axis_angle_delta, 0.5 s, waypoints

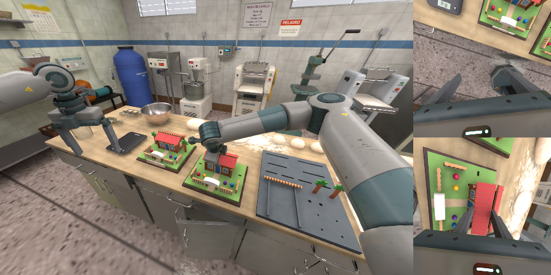R 626 -112 120, 44 -23 -87, 77 -39 50, 51. L 575 366 252, 0 0 -100, 0 -100 0, 128. Base. Camera 144 -6 593, 81 -7 -58, -9 -100 0

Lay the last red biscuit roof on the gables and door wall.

right position: 0.2 -0.1 -0.8; gripper: 4.5
left rotation: 0.67 -0.74 0.06 0.1
base: 0.0 0.0 0.0
